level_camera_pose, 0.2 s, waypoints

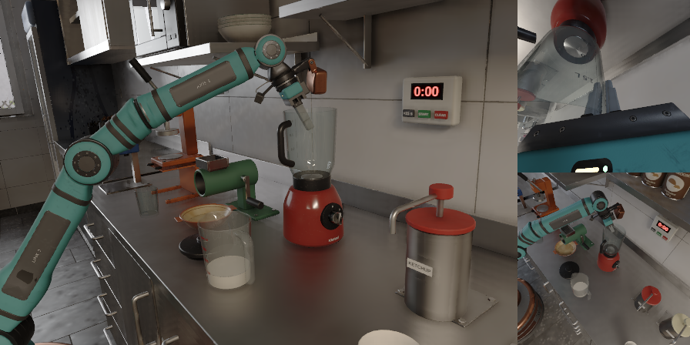R 130 143 1062, 44 90 -2, -7 6 100, 8. Camera 451, -2 25 97, 100 6 0
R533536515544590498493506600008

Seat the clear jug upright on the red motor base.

R532535515546589497493508599000
